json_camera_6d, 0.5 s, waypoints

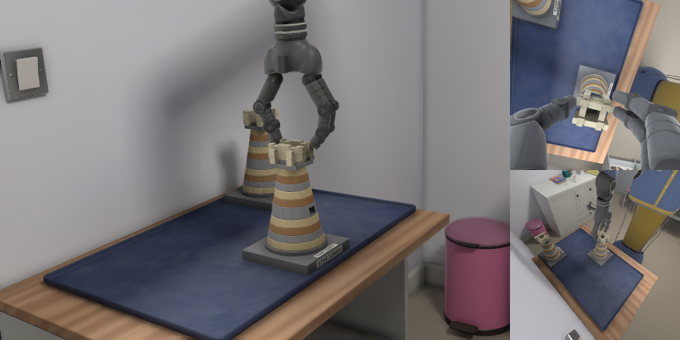R 78 -67 1252, 8 96 28, 89 6 -45, 62, tips 0 -43 177, 15 39 178, -15 43 179. Base. Camera 515, -7 -96 -27
{"arm": {"position": [0.078, -0.067, 1.252], "rotation": [0.447, -0.281, 0.849, 0.891, 0.057, -0.450], "gripper": 0.062, "thumb": [0.000, -0.043, 0.177], "index": [0.015, 0.039, 0.178], "middle": [-0.015, 0.043, 0.179]}, "base": [0.000, 0.000, 0.000]}

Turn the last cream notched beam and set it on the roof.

{"arm": {"position": [0.078, -0.067, 1.252], "rotation": [0.447, -0.281, 0.849, 0.891, 0.057, -0.450], "gripper": 0.066, "thumb": [0.000, -0.045, 0.177], "index": [0.015, 0.042, 0.178], "middle": [-0.015, 0.045, 0.179]}, "base": [0.000, 0.000, 0.000]}
